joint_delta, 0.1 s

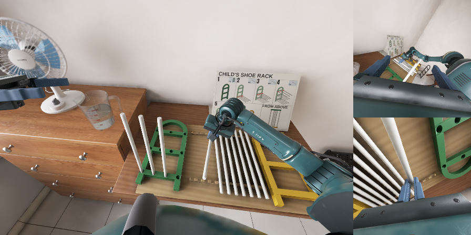R joints 31 41 -35 104 -134 90 -111, 486 -247 90, 26 6 -96, 52 83 19, 10. L joints 37 39 2 93 -57 89 -33, 463 224 409, 6 -100 -7, -95 -8 29, 110. Torso joints 488. Base. Camera 111 -16 582, 73 -14 -67, -19 -98 0

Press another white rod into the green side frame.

R486497560517591534579490
